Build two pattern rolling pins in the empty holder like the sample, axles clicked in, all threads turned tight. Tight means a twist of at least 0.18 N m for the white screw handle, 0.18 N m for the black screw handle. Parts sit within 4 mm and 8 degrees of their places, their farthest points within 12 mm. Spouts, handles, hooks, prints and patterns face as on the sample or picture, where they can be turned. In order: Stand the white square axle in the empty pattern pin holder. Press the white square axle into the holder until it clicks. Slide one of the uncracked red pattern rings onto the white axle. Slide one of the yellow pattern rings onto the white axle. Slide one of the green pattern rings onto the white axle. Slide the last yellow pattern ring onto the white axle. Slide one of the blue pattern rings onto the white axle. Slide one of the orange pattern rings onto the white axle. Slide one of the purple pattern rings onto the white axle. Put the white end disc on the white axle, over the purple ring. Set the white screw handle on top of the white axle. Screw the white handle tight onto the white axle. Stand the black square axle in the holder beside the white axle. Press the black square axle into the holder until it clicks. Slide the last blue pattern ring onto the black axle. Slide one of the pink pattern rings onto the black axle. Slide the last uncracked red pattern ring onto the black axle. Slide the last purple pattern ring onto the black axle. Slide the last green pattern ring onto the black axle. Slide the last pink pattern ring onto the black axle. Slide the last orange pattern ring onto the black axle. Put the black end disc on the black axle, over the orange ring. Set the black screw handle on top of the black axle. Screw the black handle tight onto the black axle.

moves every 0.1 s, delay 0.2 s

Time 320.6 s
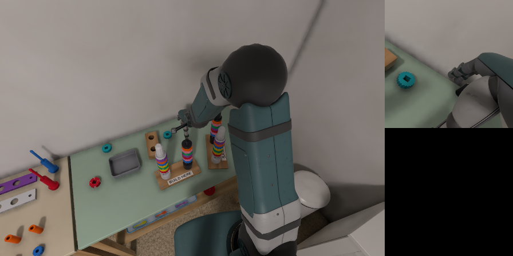C552 R491669383492600504472494596096t515488623i523606624m507606625e525545308

R500480500e500480500
R501479500e500480500
R501481500e500480501
R500480500e500480501
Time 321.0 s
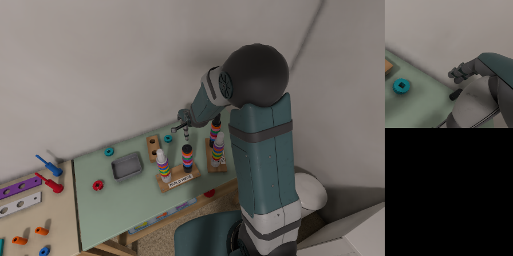C552 R491668383492600504472494596096t515488623i523606624m507606625e525545308

R500478500e500479499
R500479500e500480500
R500481500e500481501
R500482500e500481501
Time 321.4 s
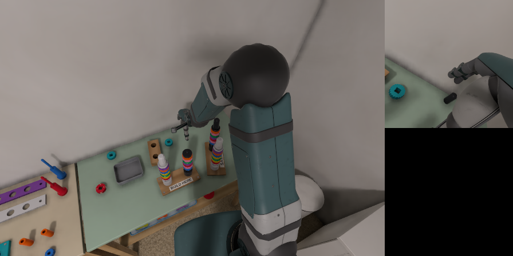C552 R491668383492600504472494596096t515488623i523606624m507606625e525545308

R500481500e500481501
R500479500e500480500
R500479500e500480500
R500479500e500479500
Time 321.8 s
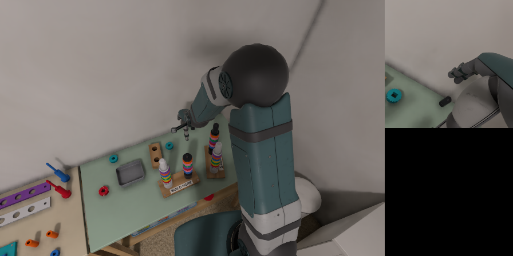C552 R491668383492600504472494596096t515488623i523606624m507606625e525545308

R500480500e500480501
R500480500e500480500
R500481500e500481500
R500480500e500480500
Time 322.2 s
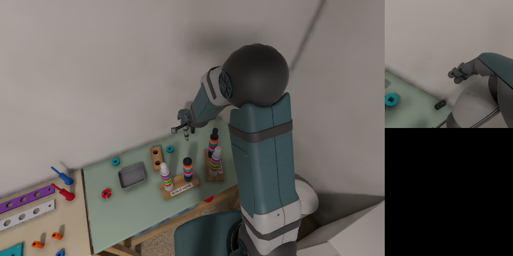C552 R491668383492600504472494596096t515488623i523606624m507606625e525546308

R500480500e500480501
R500479500e500479500
R501479500e500479500
R501479500e500479500
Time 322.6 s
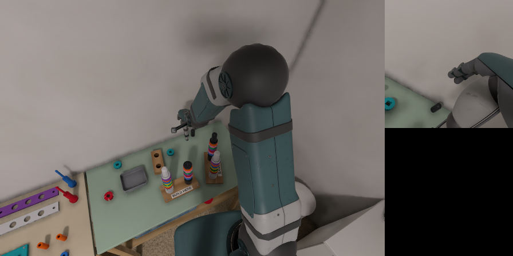C552 R491669383492600504472494596096t515488623i523606624m507606625e525545308

R500480500e500480500
R500481500e500481500
R500481500e500481500
R500481500e500481501
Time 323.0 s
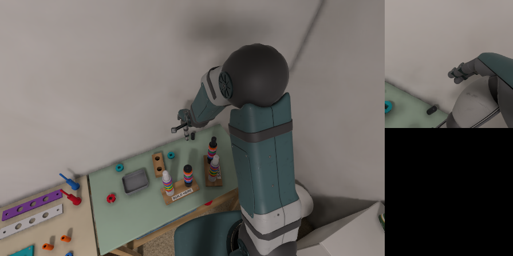C552 R491669383492600504472494596096t515488623i523606624m507606625e525545308

R500484500e499482503
R500488500e498485504
R500493500e499490503
R500496500
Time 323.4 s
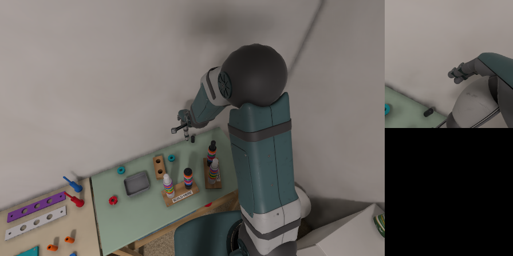C552 R491670383492600504472494596096t515488623i523606624m507606625e524546309

hold
hold
hold
R501493501500499499500t500504501i500498501m500497500
